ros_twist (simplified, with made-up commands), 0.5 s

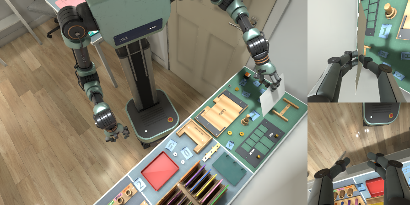R 381 -280 108, 0 0 -100, 0 100 0, 41, tips 0 -30 145, 12 28 147, -12 28 147. L 522 510 205, 63 20 -75, -71 -23 -66, 0, tips 0 8 145, 12 -5 146, -12 -5 146. Base. Camera 809 -175 1069, -48 13 -87, 41 91 -10

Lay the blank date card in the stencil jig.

right_twist: {linear: {x: 0.000, y: 0.000, z: 0.000}, angular: {x: 0.00, y: 0.00, z: 0.00}}
right_gripper: {position: 0.041}
right_thumb: {thumb_x: 0.000, thumb_y: 0.000, thumb_z: 0.000}
right_index: {index_x: 0.000, index_y: 0.000, index_z: 0.000}
right_middle: {middle_x: 0.000, middle_y: 0.000, middle_z: 0.000}
left_twist: {linear: {x: -0.097, y: -0.209, z: -0.005}, angular: {x: 0.02, y: -0.02, z: 0.00}}
left_gripper: {position: 0.000}
left_thumb: {thumb_x: 0.000, thumb_y: 0.000, thumb_z: 0.000}
left_index: {index_x: 0.000, index_y: 0.000, index_z: 0.000}
left_middle: {middle_x: 0.000, middle_y: 0.000, middle_z: 0.000}
cmd_vel: {linear: {x: 0.000, y: 0.000}, angular: {z: 0.000}}
